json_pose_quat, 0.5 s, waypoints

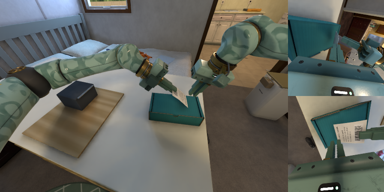R 595 -106 116, 11 28 -95, -7 96 27, 8. L 579 -25 129, 7 -81 -58, 5 -57 82, 0. Base. Head 14 42. Camera 240 -2 390, 71 20 -67, 25 -97 -2
{"right": {"position": [0.595, -0.106, 0.116], "rotation": [0.059, -0.028, 0.988, 0.140], "gripper": 0.008}, "left": {"position": [0.579, -0.025, 0.129], "rotation": [0.460, 0.887, 0.036, 0.021], "gripper": 0.000}, "base": [0.000, 0.000, 0.000], "head": [0.250, 0.732]}

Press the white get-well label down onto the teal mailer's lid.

{"right": {"position": [0.593, -0.094, 0.112], "rotation": [0.059, -0.027, 0.988, 0.141], "gripper": 0.009}, "left": {"position": [0.580, -0.022, 0.110], "rotation": [0.460, 0.887, 0.033, 0.019]}}
